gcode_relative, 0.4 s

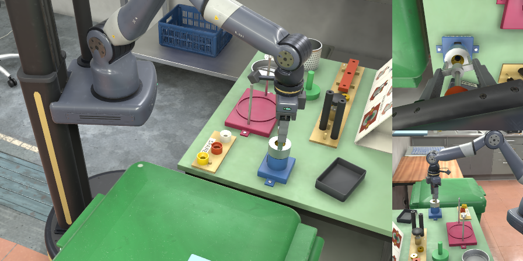R 549 -316 991, 0 0 -100, 7 100 0, 56. Base. Camera 387 -1291 1768, -4 78 -63, 100 6 0

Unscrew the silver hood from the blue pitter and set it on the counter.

G91 G1 X0.1 Y-0.4 Z0.0 A0.1 B0.0 C-5.1 S66.7
